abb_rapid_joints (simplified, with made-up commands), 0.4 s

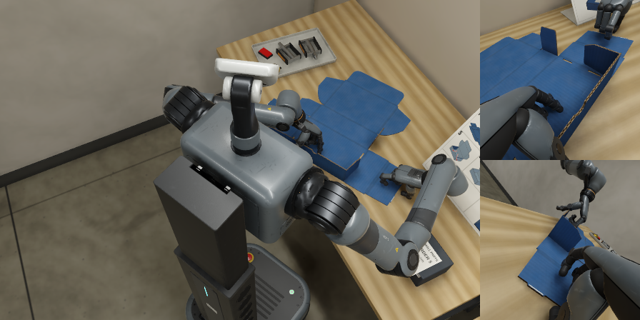R joints 14 37 -12 82 88 -84 -85, 491 -255 809, -1 20 -98, -3 98 20, 30, tips 18 15 108, 27 78 109, 6 44 75, -13 40 67. L joints 20 46 -55 117 42 -63 46, 417 54 831, -41 -16 -90, -86 40 32, 74, tips 16 20 118, 28 -96 126, 6 -44 75, -13 -40 66. Torso joints 726. Base. Camera -396 -409 2219, 39 38 -84, 64 -76 -5
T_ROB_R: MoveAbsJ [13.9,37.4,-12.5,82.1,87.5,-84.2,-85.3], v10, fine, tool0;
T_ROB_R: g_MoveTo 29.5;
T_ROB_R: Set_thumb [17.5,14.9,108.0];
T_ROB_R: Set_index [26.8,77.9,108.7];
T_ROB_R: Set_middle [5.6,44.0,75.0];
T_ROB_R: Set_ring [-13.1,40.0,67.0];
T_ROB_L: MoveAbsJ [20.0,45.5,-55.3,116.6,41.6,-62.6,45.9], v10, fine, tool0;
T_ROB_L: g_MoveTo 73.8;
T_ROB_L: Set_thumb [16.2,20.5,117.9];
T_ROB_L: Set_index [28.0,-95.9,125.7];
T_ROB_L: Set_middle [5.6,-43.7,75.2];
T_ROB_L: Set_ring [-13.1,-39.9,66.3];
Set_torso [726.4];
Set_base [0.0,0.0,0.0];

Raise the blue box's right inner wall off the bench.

T_ROB_R: MoveAbsJ [14.5,36.9,-12.9,80.4,87.3,-84.0,-86.1], v20, fine, tool0;
T_ROB_R: g_MoveTo 29.7;
T_ROB_R: Set_thumb [17.0,14.2,107.6];
T_ROB_R: Set_index [26.5,78.0,108.6];
T_ROB_R: Set_middle [5.6,44.1,75.0];
T_ROB_R: Set_ring [-13.1,40.0,67.1];
T_ROB_L: MoveAbsJ [20.2,44.7,-56.2,114.4,42.5,-62.7,45.2], v30, fine, tool0;
T_ROB_L: g_MoveTo 59.4;
T_ROB_L: Set_thumb [14.6,17.0,119.1];
T_ROB_L: Set_index [28.1,-93.4,126.4];
T_ROB_L: Set_middle [5.6,-44.5,74.6];
T_ROB_L: Set_ring [-13.1,-39.9,66.2];
Set_torso [725.4];
